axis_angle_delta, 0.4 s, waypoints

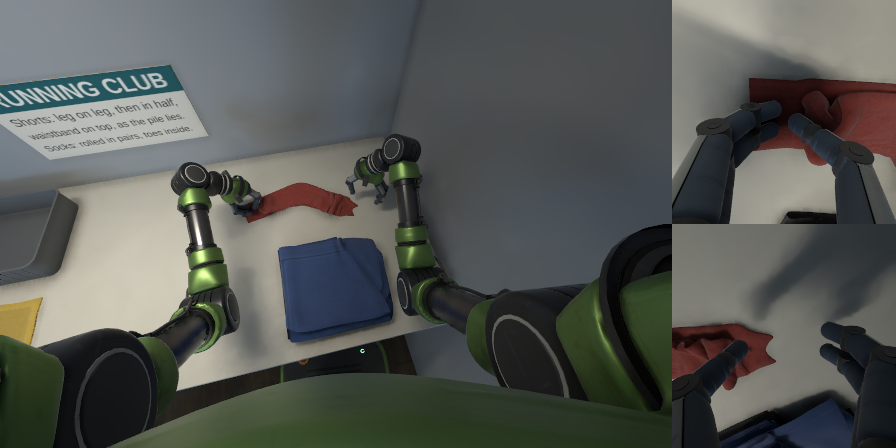R 587 -160 859, 0 0 -100, -44 -90 0, 69, tips 0 -44 146, 12 43 147, -12 42 147. L 602 226 819, 6 -13 -99, 37 -92 14, 7, tips 0 13 145, 12 -11 146, -12 -12 146. Base. Camera 99 -8 1566, 48 -5 -88, -11 -99 0

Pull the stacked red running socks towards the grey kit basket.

right position: 0.0 0.0 0.0; gripper: 7.0; thumb: 0.0 0.0 0.0; index: 0.0 0.0 0.0; middle: 0.0 0.0 0.0
left position: -0.3 3.0 -0.3; rotation: 0.05 0.18 0.98 0.8; gripper: 1.2; thumb: 0.0 0.0 0.0; index: 0.0 -0.3 0.1; middle: 0.0 -0.5 0.2
base: 0.0 0.0 0.0
